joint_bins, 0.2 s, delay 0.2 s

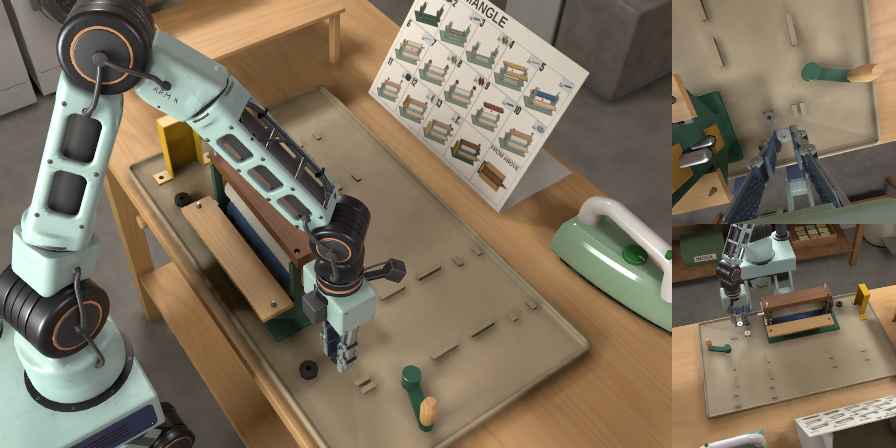R joints -15 22 -46 127 25 40 -48, 364 -157 80, 0 0 -100, 0 -100 0, 23. Torso joints 369. Base. Camera -9 -695 1112, 37 55 -75, 83 -56 0

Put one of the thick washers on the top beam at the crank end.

108 105 121 117 102 151 159 0 128 128 128 128
